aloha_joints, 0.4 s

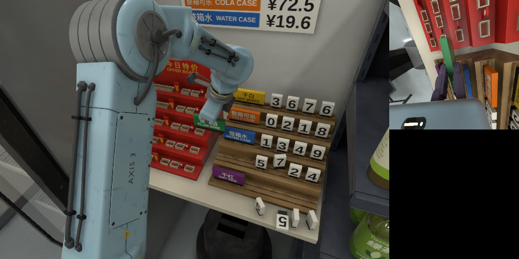R joints -13 35 -19 97 20 66 45, 592 59 189, 2 34 -94, 100 0 2, 11. Torso joints 574. Base. Camera 78 -176 678, 63 36 -69, 41 -91 -11
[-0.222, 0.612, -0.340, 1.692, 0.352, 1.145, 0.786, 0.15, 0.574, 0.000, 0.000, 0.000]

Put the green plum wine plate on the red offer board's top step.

[-0.378, 0.644, -0.350, 1.444, 0.270, 1.272, 1.004, 0.09, 0.574, 0.000, 0.000, 0.000]
